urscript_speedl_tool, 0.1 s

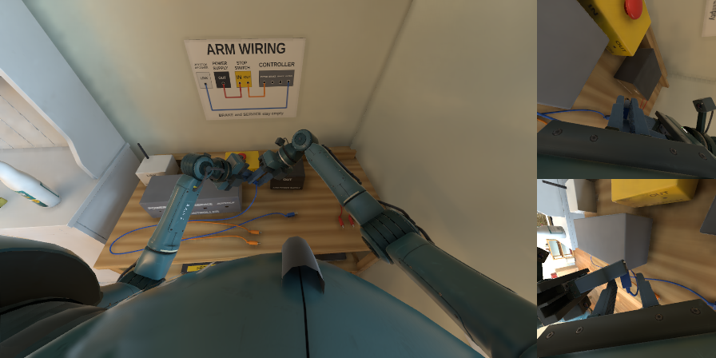R -44 458 397, -72 69 -11, 63 71 32, 34. L -63 456 417, 54 69 47, 63 -71 31, 11. Base. Camera 611, 0 75 66, 100 0 0

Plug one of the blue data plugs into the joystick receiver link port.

speedl(in_tool([0.001, -0.001, 0.003, 0.00, 0.00, 0.00]), a=5) # right
rq_move(254) # right
speedl(in_tool([0.000, 0.000, 0.000, 0.00, 0.00, 0.00]), a=5) # left
rq_move(254) # left
set_base([0.000, 0.000, 0.00])
